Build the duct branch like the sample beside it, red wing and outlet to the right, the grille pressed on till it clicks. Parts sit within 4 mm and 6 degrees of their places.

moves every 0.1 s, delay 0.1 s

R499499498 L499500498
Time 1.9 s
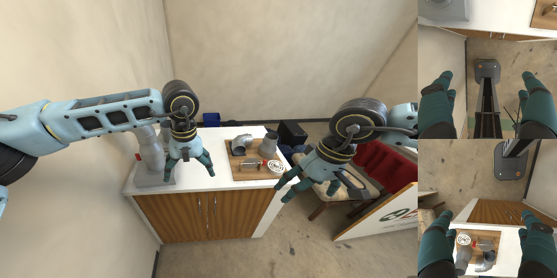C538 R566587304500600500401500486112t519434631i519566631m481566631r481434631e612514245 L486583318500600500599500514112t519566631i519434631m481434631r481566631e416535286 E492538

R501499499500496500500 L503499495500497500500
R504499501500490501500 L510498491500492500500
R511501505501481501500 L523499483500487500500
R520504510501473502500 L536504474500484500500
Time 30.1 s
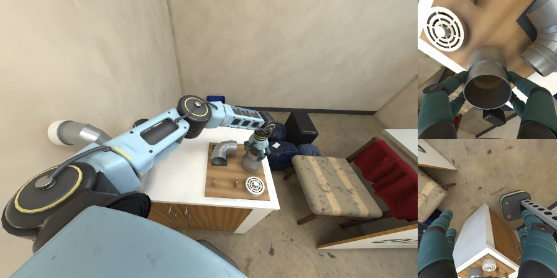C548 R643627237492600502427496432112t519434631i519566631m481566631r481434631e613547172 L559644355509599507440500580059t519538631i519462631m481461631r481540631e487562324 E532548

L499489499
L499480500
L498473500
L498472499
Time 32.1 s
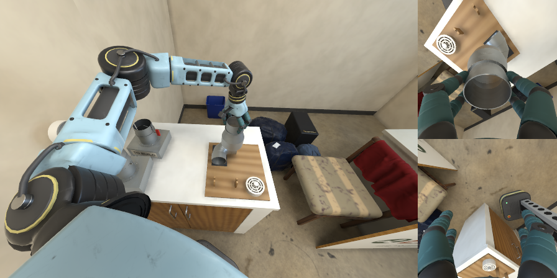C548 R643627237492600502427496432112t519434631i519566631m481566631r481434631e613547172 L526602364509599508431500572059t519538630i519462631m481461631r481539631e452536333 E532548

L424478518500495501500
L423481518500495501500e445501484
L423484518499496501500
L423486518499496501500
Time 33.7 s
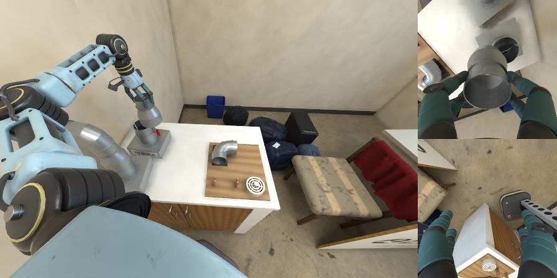C548 R644626238492600502427496432112t519434631i519566631m481566631r481434631e614548172 L422591391507599509416501554059t519538630i519462631m481461631r481539631e402548312 E532548

L460516508500493501500
L477511504i501533491m501534491r501466492
L490505501501498501500
L497501499i501533491m501534491r501466492
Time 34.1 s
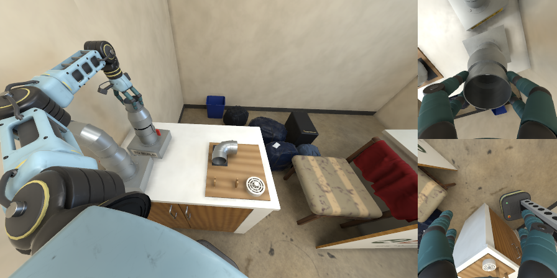C548 R644626238492600502427496432112t519434631i519566631m481566631r481434631e614548172 L409596394506599509412501548059t519538630i519462631m481461631r481539631e403549312 E532548

Li501533491m501534492r501466492
Li501533491m501534492r501466492
Li501533491m501534491r501466492
Li501533491m501534491r501466492
L501499498i501533491m501534491r501466492
Li501533491m501534491r501466491
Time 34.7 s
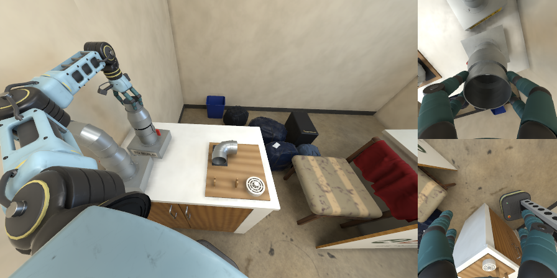C548 R644626238492600502427496432112t519434631i519566631m481566631r481434631e614548172 L408596394505599510412500548059t519538630i519462631m481461631r481539631e402549312 E532548

Li501533491m501534491r501466491
Li501533491m501534491r501466492
L500498498i501533491m501534491r501466492
Li501533491m501534491r501466492
Li501533491m501534491r501466492
L500501498i501533491m501534491r501466492
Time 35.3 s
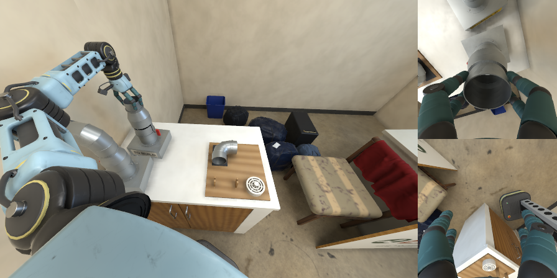C548 R644626238492600502427496432112t519434631i519566631m481566631r481434631e614548172 L409596394505599510412500548059t519537630i519462631m481461631r481539631e402549312 E532548

L500505496i502533491m502534491r502466492
L500509495i502533491m502534491r502466492
L500511496i502533491m502534491r502466492
L500513498i502533491m502534491r502466492
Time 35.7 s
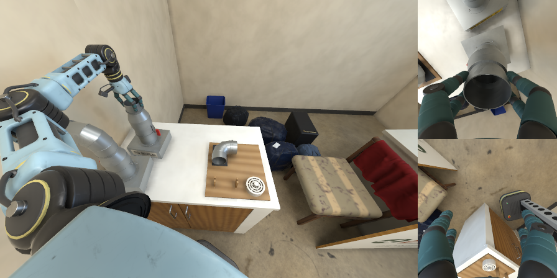C548 R644626238492600502427496432112t519434631i519566631m481566631r481434631e614548172 L409599393505599510412500548059t519537630i519462631m481461631r481539631e401550311 E532548

L500516499i502533491m502534491r502466492
L500519499i502533491m502534491r502466492
L500520498i502533491m502534492r502466492
L500518498i502533491m502534492r502466492
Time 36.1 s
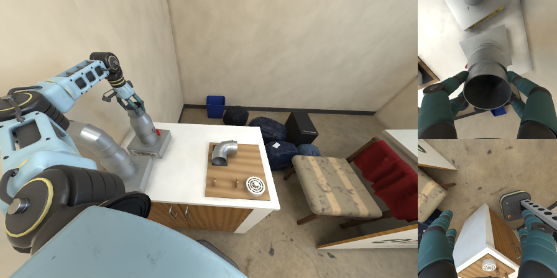C548 R644626238492600502427496432112t519434631i519566631m481566631r481434631e614548172 L409606393505599509412500548059t519537630i519462631m481461631r481539631e401551311 E532548

L500514498i502533491m502534492r502466492
L500509498i502533491m502534491r502466492
L500504498i502533491m502534491r502466492
Li502533491m502534492r502466492
